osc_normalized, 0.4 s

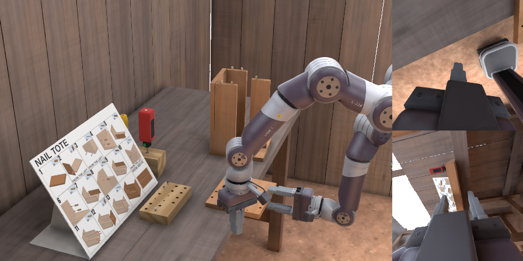R 481 66 767, 100 -1 0, 0 0 -100, 49. L 511 341 827, 0 0 -100, -57 -82 0, 0. Base. Camera 179 1484 1663, 33 -84 -42, -93 -36 0

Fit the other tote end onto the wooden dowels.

[0.248, -0.001, -0.004, 0.000, 0.000, 0.000, -0.04, 0.000, 0.000, 0.000, 0.000, 0.000, 0.000, 1.00, 0.000, 0.000, 0.000]
